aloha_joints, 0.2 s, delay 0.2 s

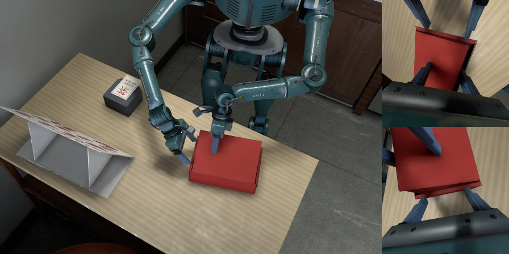R joints 70 28 -87 60 107 -62 -69, 567 -111 82, -1 50 -87, 100 3 0, 90. L joints 70 8 -85 77 53 -80 -18, 533 -23 112, 31 -1 -95, -95 -2 -31, 65. Torso joints 460. Base. Camera 1303 65 1314, -56 -13 -82, -25 97 1
[1.219, 0.136, -1.485, 1.337, 0.929, -1.401, -0.322, 0.59, 1.222, 0.485, -1.518, 1.041, 1.860, -1.087, -1.210, 0.82, 0.460, 0.000, 0.000, 0.000]

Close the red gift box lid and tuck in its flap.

[1.199, 0.072, -1.419, 1.142, 1.134, -1.478, -0.491, 0.58, 1.219, 0.484, -1.523, 1.045, 1.851, -1.076, -1.205, 0.82, 0.460, 0.000, 0.000, 0.000]
